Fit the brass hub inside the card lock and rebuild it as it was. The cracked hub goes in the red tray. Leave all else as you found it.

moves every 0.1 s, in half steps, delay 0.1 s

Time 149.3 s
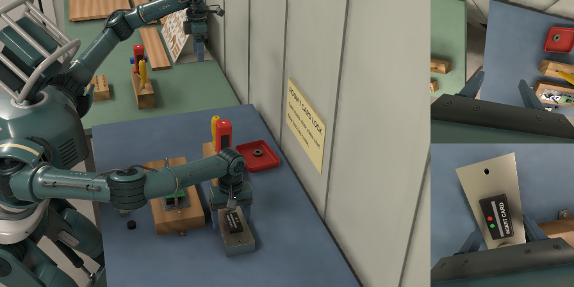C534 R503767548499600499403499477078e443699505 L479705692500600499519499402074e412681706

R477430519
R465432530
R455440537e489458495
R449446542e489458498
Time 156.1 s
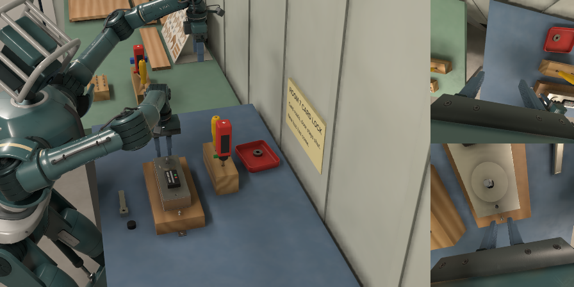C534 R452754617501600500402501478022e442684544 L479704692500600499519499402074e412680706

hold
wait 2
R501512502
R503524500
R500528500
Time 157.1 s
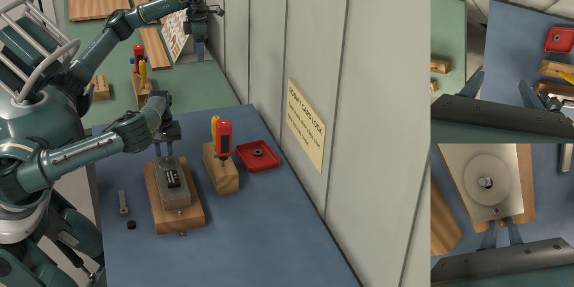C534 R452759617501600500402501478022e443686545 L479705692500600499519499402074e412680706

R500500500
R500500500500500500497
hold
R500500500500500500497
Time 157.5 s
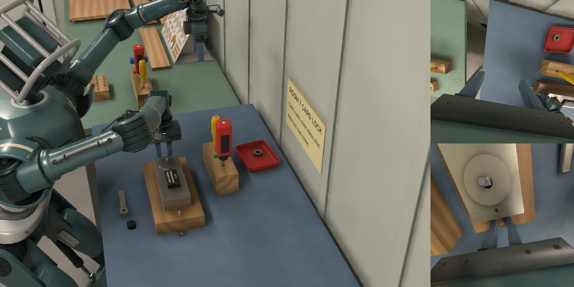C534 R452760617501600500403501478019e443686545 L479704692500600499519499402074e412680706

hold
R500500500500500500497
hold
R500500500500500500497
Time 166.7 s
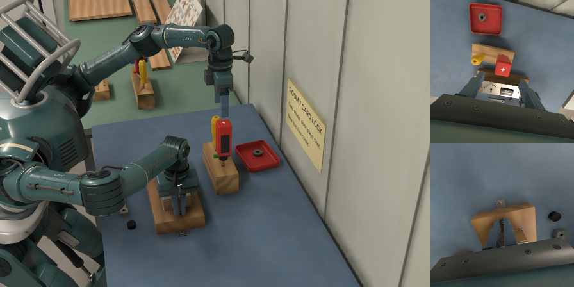C534 R468760553500600500403500477008e433688488 L498704601500600499519500402074e443669650

R499454506 L504540502500494500500
R498440511 L504560502
R494438516 L501572502
R491444531e501466522 L501578502500498500500
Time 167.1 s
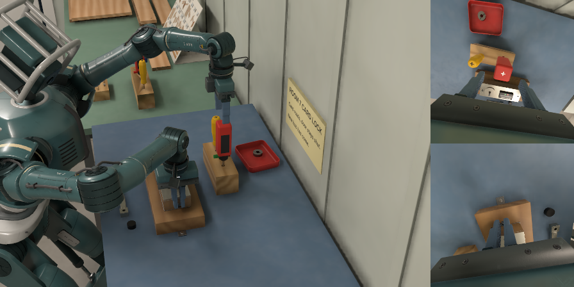C534 R467752554500600500403500477008e432685488 L498712602500600499522499402074e445672652

R489456543 L501576502
R490486534 L500564500500500500500
R496514518 L500552500
R499518506 L502538499
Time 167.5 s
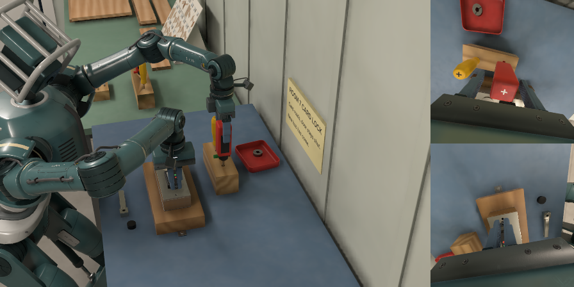C534 R465742560501600500403500477008e433680493 L498726602500600499523500403074e447678656

L502528499
L500516500
hold
R500500500
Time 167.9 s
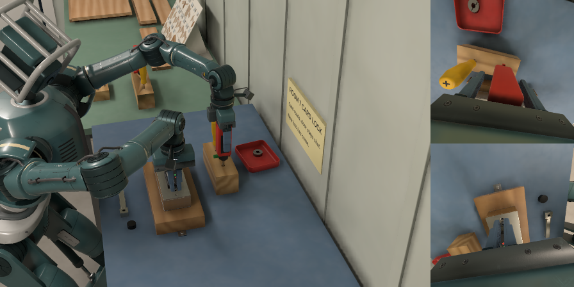C534 R465745562500600500403500477008e434680494 L498734602500600500522500403074e448681657

L500498500500500500460
L500498500500500500460
L500500500500500500460
L500500500500500500460
L500500500500500500460
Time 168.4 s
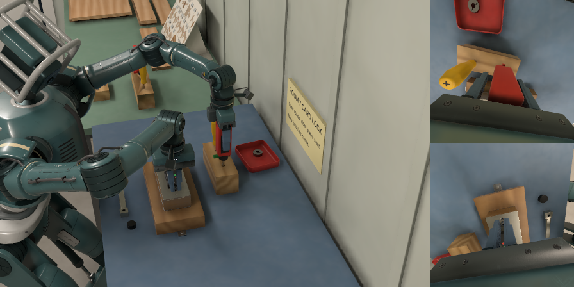C534 R465745562500600500403500477008e434681494 L498734602500600499522500403056e448681657

L500500500500500500460
L500500500500500500490
L500500500500500500490
L500500500500500500490
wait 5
R500508500
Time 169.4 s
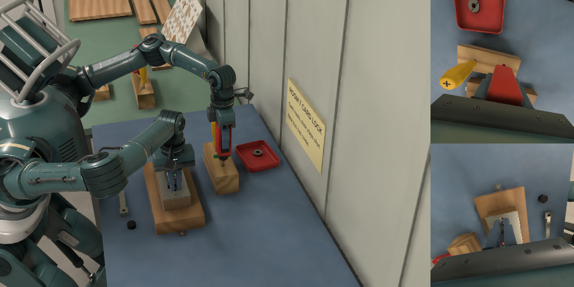C534 R465745562500600500403500477008e434680494 L498734602499600500522500403042e448681657

R501516502
R501516502
R500512500
hold
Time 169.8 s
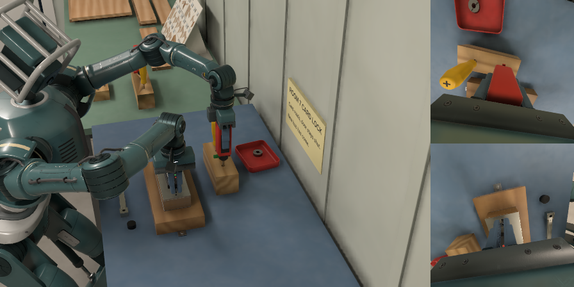C534 R465747562500600500403500477008e435682494 L498734602499600500522500403042e448681657

hold
hold
R500502500
R500504500
R500506500
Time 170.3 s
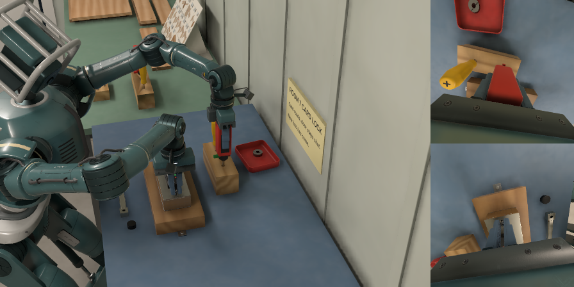C534 R465748562500600500403500477008e435682494 L498734602499600500522500403042e448681657

R500506500
R500506500
R500506500
hold
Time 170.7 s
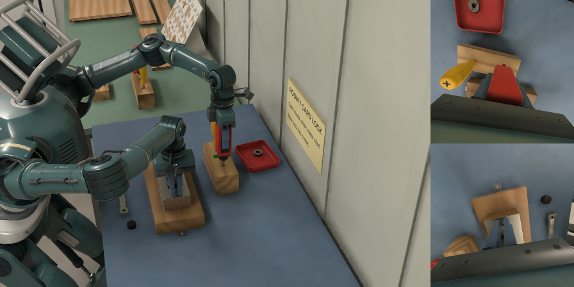C534 R465750562500600500403500477008e435683494 L498734602499600500523500403042e448681657

hold
hold
R503502500502500499514
hold
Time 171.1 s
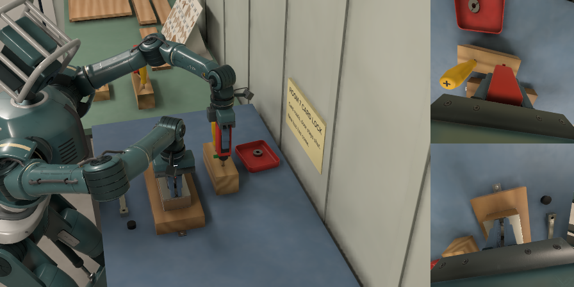C534 R465750562500600500403500477008e435683494 L498734602499600500522500403042e448681657

R500500500500500500500
hold
hold
hold
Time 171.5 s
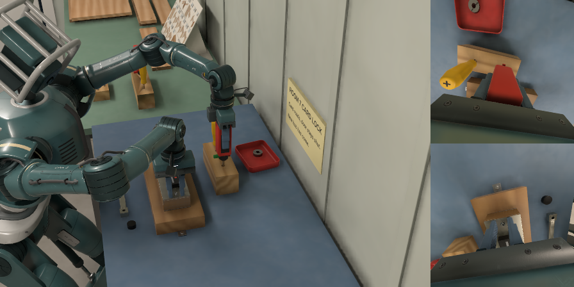C534 R465750562500600500403500477022e435683494 L498734602499600500523500403042e448681657

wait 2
R500488500
R498468501
R496454505502492496500
R493452510504480495500
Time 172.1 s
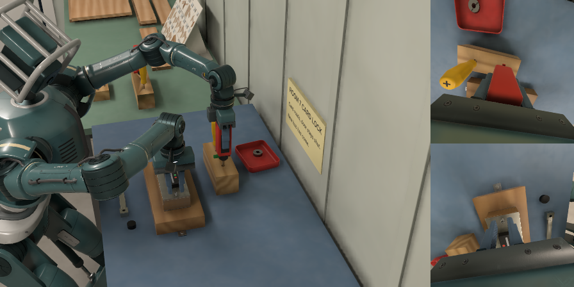C534 R465747562500600500403501477022e434682494 L498734602499600500523500403042e448681657

R490460517506470491478
R488472518507466490500
R488482521508462487500e493492493
R484486526507456485500
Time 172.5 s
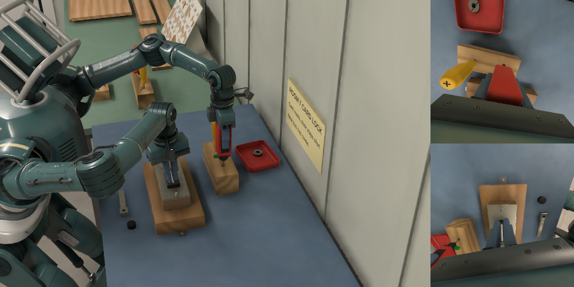C534 R463738566507600506411509456003e433679492 L498734602499600500522500403042e448681657

R481484528507450483500 L500488500
R481484531506446478500 L500468500
R477482534504444475500 L499446498
R476482535503442473500 L499434498e488468487
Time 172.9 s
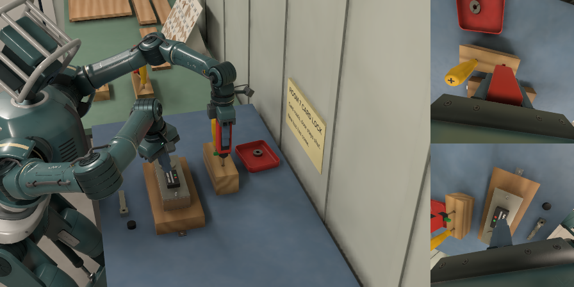C534 R459735572518597515436523427000e431678491 L498730602499600500523500403042e447680657

R477482534502442472500 L500430500
R479482532501444470500e494492499 L497430500
R478482535499444468500e496488501 L481438501500494500500
R477480536497446468500 L455448505500486500500
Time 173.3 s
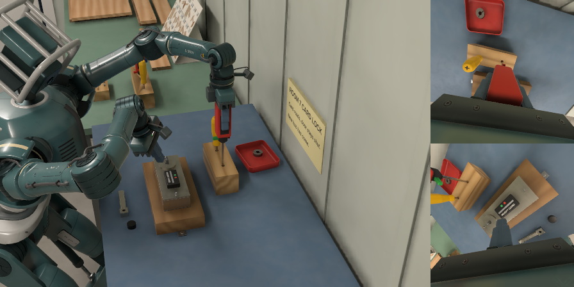C534 R454731579530592526478533408000e431678490 L498716602499600500523500403042e445674654

R477480534495448466500 L428464510500476500500
R477482534494448465500 L408480512500470500500
R477482534492450461500 L399488511500468500500
R477480534489450461500 L394492510500466500500e459472556
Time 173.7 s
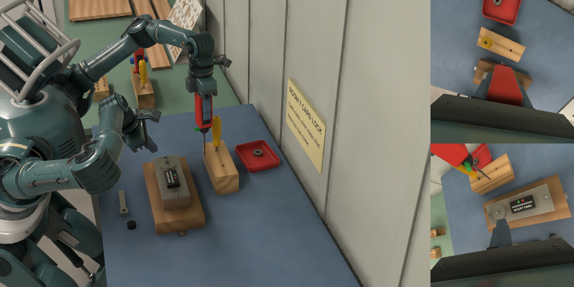C534 R449727587540584536523529407000e431676492 L482710604500600500540500408042e440668663

R477480534489454461500 L397492510500466500500e456470549
R481480531489456461500 L402492511500468500500e459476542
R483484527490462465500 L415492509500472500500e466482535
R485488521490472473500 L436494507498478501500e473486524
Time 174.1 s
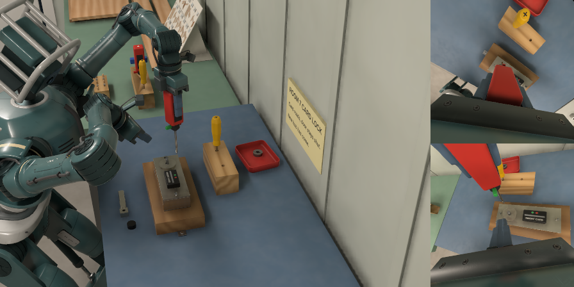C534 R445722594550574545559509420000e431672495 L460708606501600500561500421042e431662674

R491492511493484483500 L461496504500486503500
R496496505 L484498502
hold
L500498500
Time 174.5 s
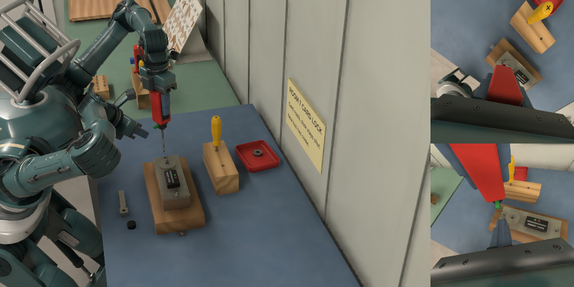C534 R443721596553570548568499426000e430670498 L453708607500600500567500426042e427660677

hold
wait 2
R513502511
R522502521
R522502524
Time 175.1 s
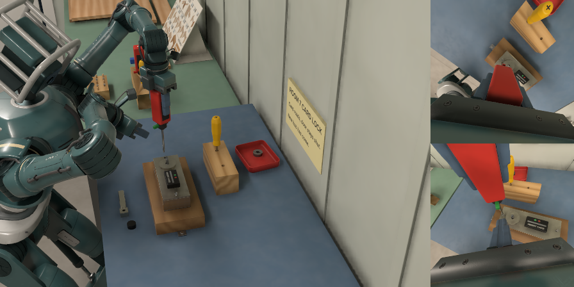C534 R444721597553570548567499426000e431670498 L453708607500600500567500426042e427660677

R516502518
R514500512e503496510
R513500511
R510498510
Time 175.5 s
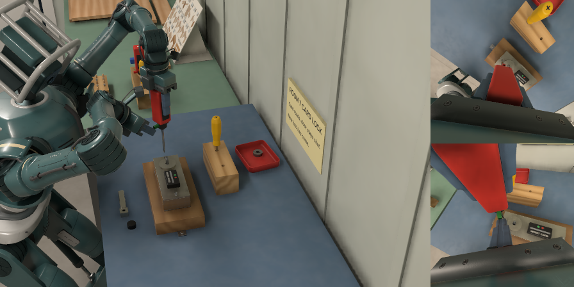C534 R448721601552571547567500426000e433670502 L453708607500600500567500426042e427660677

R510498510
R506500505
R500498500
R486498488
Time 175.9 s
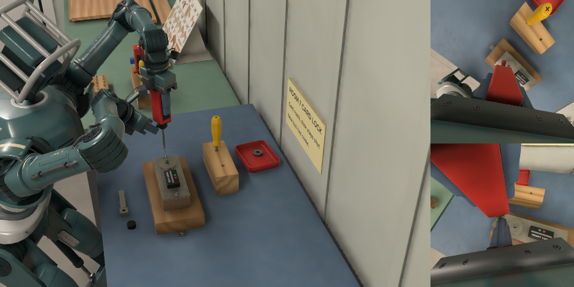C534 R450721603552571547567500426000e433670503 L453708607500600500567500426042e427660677

R472498475
R467500467
R469500471
R482500481
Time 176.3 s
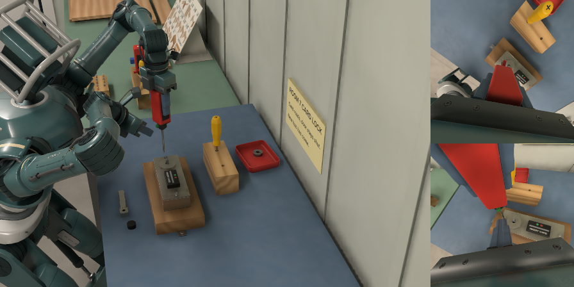C534 R446721599553570548567499426000e431670500 L453708607500600500567500426042e427660677

R494502495 L500498500
hold
hold
hold
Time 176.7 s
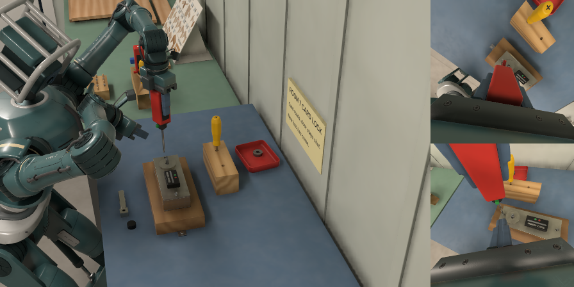C534 R443721596553570548567500426000e430670498 L453708607500600500567500426042e427660677

L500508500500500497500
L503518500
L503520500
L501516502
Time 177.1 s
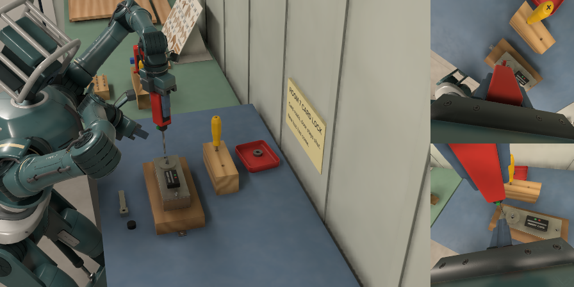C534 R443721596553571548567500426000e430670498 L453710607501600500567500426042e428661677

L500514500
L500512500
L500510497
hold
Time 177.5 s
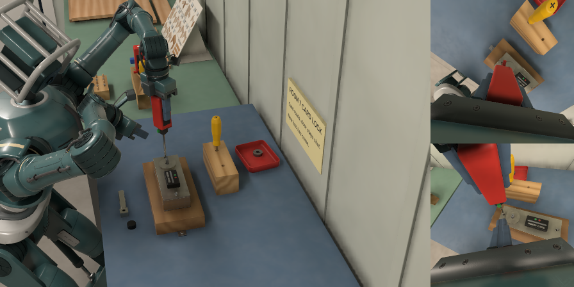C534 R443721596553570548567499426000e430670498 L453712607501600501567500426042e428662677

hold
hold
hold
R505504479504510509538 L500514500
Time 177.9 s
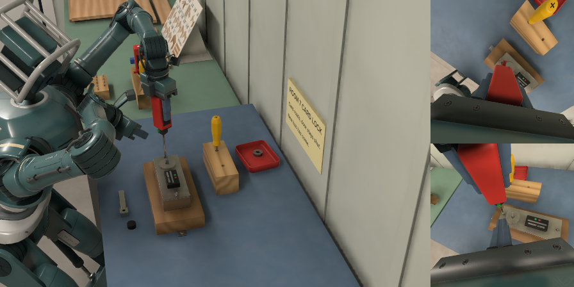C534 R443721596553570548567499426000e431670498 L453713607501600501568500426042e428662677

R511508453509524523500 L502516499
R517514428513538535500 L502516499
R521518413514548544500e465532424
R523520405514554547500e457532423
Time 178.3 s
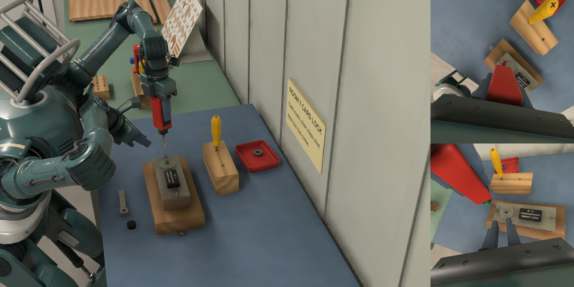C534 R444723587549575544554513417022e428674489 L453713607501600501567500426042e429662677

R523520402511558546500e454530429
R522520400510560545500e454530439
R522518400507562544500e455526448
R524518399505564541500
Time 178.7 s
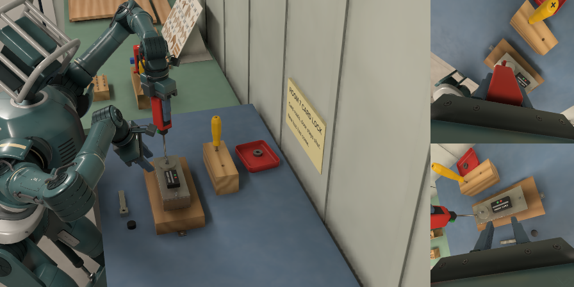C534 R449727566537587533507533406038e418681474 L453713607501600501567500426042e429662678

R525518401502566538500
R523518402498566536500
R522518400497566534500
R524518399495568531500e473508483
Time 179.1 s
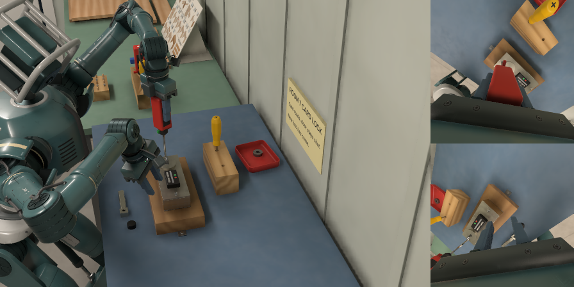C534 R453731547525594522459531414038e410686465 L453713607501600501568500426042e429662678

R522518400491570529500
R523516405489568525500
R520514412489562523500
R517512428490550517500
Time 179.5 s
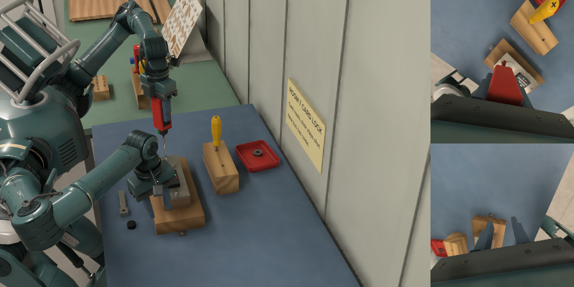C534 R458735523509599507414512450038e405688462 L453713607501600501568500426042e429662678

R513508449490536510500
R506504474494520505500
hold
hold
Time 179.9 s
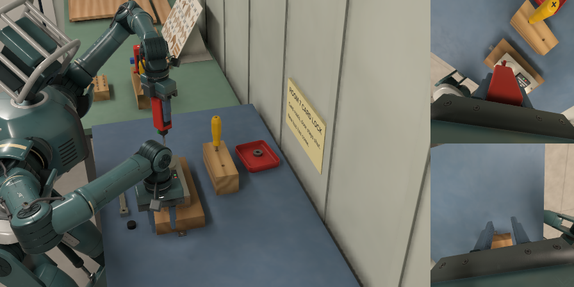C534 R461737512501600500403501476038e405689461 L453713607501600501568500426042e429662678

R503500500
hold
hold
hold
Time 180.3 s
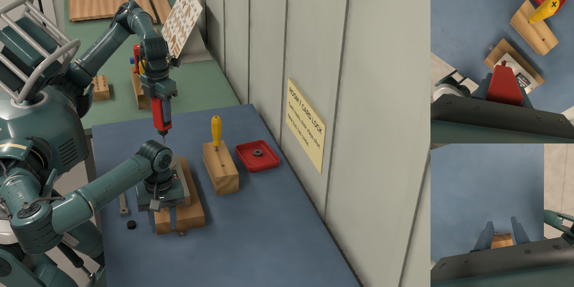C534 R461737511501600500403501477038e405689462 L453714607501600501567500426042e429662678

hold
L502510499
hold
hold
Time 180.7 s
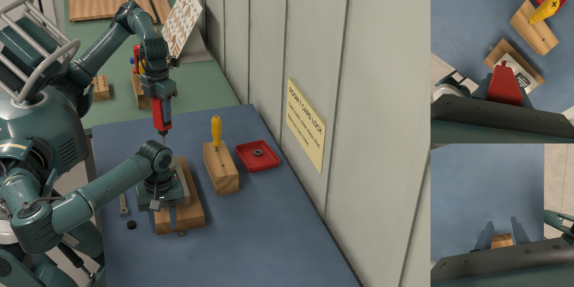C534 R461737512501600500403501477038e405689462 L453714607501600501567500426042e429662678

L502512499
hold
hold
L502512499
